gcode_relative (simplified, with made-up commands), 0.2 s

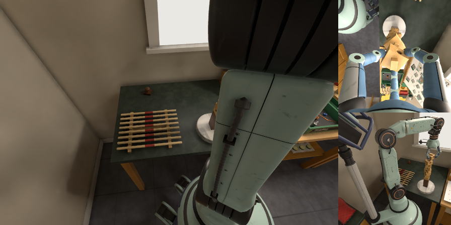R 92 -345 407, 0 -1 -100, 39 -92 1, 48, tips 0 -31 145, 29 16 146, -29 16 146. Base. Head -52 51. Camera 22 150 682, 39 -49 -78, -79 -62 0

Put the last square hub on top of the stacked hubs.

G91 G1 X5.9 Y4.6 Z-6.1 A0.0 B0.0 C0.0 S33.8
